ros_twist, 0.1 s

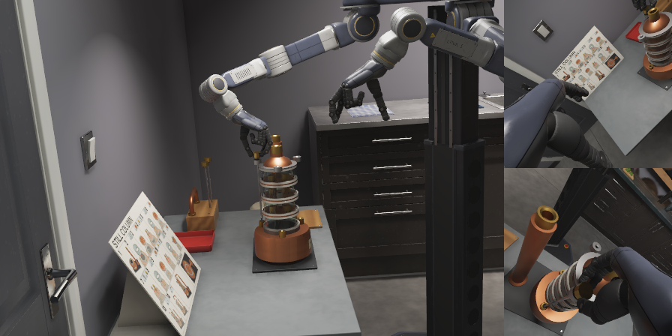R 505 -244 333, 0 0 -100, -82 57 0, 19, tips 13 30 124, 25 63 125, 5 64 124, -10 40 63, -21 39 57. L 514 230 491, 0 0 -100, -64 77 0, 96, tips 15 12 123, 24 -106 124, 6 -106 125, -10 -41 66, -21 -39 60. Base. Camera 1533 1309 753, -53 -81 -24, -83 56 -8

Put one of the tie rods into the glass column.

right_twist: {linear: {x: -0.011, y: -0.007, z: -0.003}, angular: {x: -0.03, y: 0.01, z: -2.12}}
right_gripper: {position: 0.004}
right_thumb: {thumb_x: 0.000, thumb_y: -0.010, thumb_z: 0.008}
right_index: {index_x: 0.000, index_y: 0.000, index_z: 0.000}
right_middle: {middle_x: 0.000, middle_y: 0.000, middle_z: 0.000}
right_ring: {ring_x: 0.000, ring_y: 0.000, ring_z: 0.000}
right_little: {little_x: 0.000, little_y: 0.000, little_z: 0.000}
left_twist: {linear: {x: -0.002, y: -0.005, z: 0.002}, angular: {x: 0.00, y: 0.00, z: 0.00}}
left_gripper: {position: 0.096}
left_thumb: {thumb_x: 0.000, thumb_y: 0.000, thumb_z: 0.000}
left_index: {index_x: 0.000, index_y: 0.000, index_z: 0.000}
left_middle: {middle_x: 0.000, middle_y: 0.000, middle_z: 0.000}
left_ring: {ring_x: 0.000, ring_y: 0.000, ring_z: 0.000}
left_little: {little_x: 0.000, little_y: 0.000, little_z: 0.000}
cmd_vel: {linear: {x: 0.000, y: 0.000}, angular: {z: 0.00}}
